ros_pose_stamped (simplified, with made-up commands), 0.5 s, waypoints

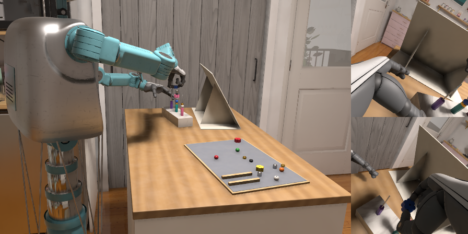R 611 55 160, -1 17 -99, 100 2 -1, 11, tips 18 28 107, 18 64 108, 6 44 66. L 635 193 94, -8 -92 -37, -99 4 12, 96, tips 15 12 123, 21 -106 124, 4 -106 125. Base. Camera -360 -1256 463, 57 77 -27, 81 -59 2
right_pose: {position: {x: 0.6106, y: 0.0548, z: 0.1603}, orientation: {x: -0.697, y: -0.712, z: -0.057, w: 0.064}}
right_gripper: {position: 0.0114}
right_thumb: {thumb_x: 0.0178, thumb_y: 0.0278, thumb_z: 0.1067}
right_index: {index_x: 0.0178, index_y: 0.0642, index_z: 0.1080}
right_middle: {middle_x: 0.0061, middle_y: 0.0442, middle_z: 0.0660}
left_pose: {position: {x: 0.6352, y: 0.1933, z: 0.0943}, orientation: {x: 0.597, y: -0.574, z: 0.350, w: 0.438}}
left_gripper: {position: 0.0960}
left_thumb: {thumb_x: 0.0152, thumb_y: 0.0120, thumb_z: 0.1231}
left_index: {index_x: 0.0212, index_y: -0.1056, index_z: 0.1242}
left_middle: {middle_x: 0.0041, middle_y: -0.1062, middle_z: 0.1253}
base: {forward: 0.0000, left: 0.0000, turn_left: 0.000}

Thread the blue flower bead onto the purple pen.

right_pose: {position: {x: 0.6187, y: 0.0775, z: 0.1532}, orientation: {x: -0.684, y: -0.724, z: -0.060, w: 0.064}}
right_gripper: {position: 0.0072}
right_thumb: {thumb_x: 0.0176, thumb_y: 0.0292, thumb_z: 0.1059}
right_index: {index_x: 0.0186, index_y: 0.0597, index_z: 0.1064}
right_middle: {middle_x: 0.0061, middle_y: 0.0448, middle_z: 0.0649}
left_pose: {position: {x: 0.6345, y: 0.1935, z: 0.0949}, orientation: {x: 0.597, y: -0.574, z: 0.350, w: 0.438}}
left_thumb: {thumb_x: 0.0151, thumb_y: 0.0119, thumb_z: 0.1231}
base: {forward: -0.0007, left: -0.0003, turn_left: 0.000}
